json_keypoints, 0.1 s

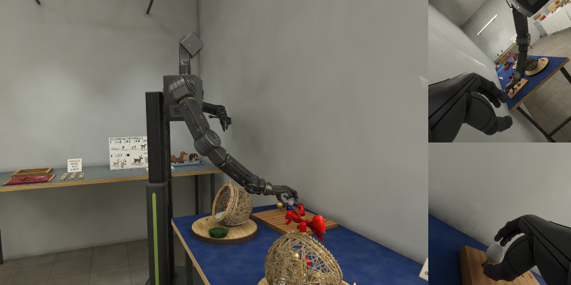R 585 -229 48, 57 4 -82, 82 5 57, 39, tips 13 13 104, 20 65 105, 5 65 105, -8 34 56, -18 33 50. L 243 333 365, 14 -40 -91, -31 85 -42, 22, tips 12 -22 104, 20 -56 106, 5 -57 105, -8 -34 56, -18 -33 50. Base. Camera 372 -1632 473, -10 99 -10, 99 10 -2
{"right": {"points": [516.7, -233.1, 147.0, 560.6, -230.3, 31.5, 609.4, -227.3, 65.4], "thumb": [12.7, 13.0, 104.4], "index": [19.8, 65.1, 105.2], "middle": [5.1, 65.1, 105.1], "ring": [-8.0, 33.9, 55.7], "little": [-18.0, 33.1, 50.5]}, "left": {"points": [226.1, 380.0, 474.0, 236.1, 350.4, 356.3, 249.3, 314.6, 373.9], "thumb": [12.2, -22.0, 104.3], "index": [19.6, -56.3, 105.7], "middle": [4.8, -56.8, 105.2], "ring": [-8.1, -33.8, 55.6], "little": [-17.9, -32.7, 50.0]}, "base": [0.0, 0.0, 0.000]}

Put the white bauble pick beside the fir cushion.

{"right": {"points": [516.5, -232.9, 147.2, 563.9, -229.9, 34.0, 605.8, -227.3, 63.2], "thumb": [12.7, 18.0, 104.4], "index": [19.8, 60.1, 105.2], "middle": [5.1, 60.1, 105.1], "ring": [-8.1, 33.2, 55.2], "little": [-17.9, 33.1, 50.0]}, "left": {"points": [226.1, 380.0, 474.0, 236.2, 350.5, 356.2, 249.4, 314.6, 373.9], "thumb": [12.3, -21.8, 104.4], "index": [19.6, -57.0, 105.7], "ring": [-8.1, -33.8, 55.0], "little": [-17.7, -32.8, 50.0]}, "base": [-0.2, 0.0, 0.000]}
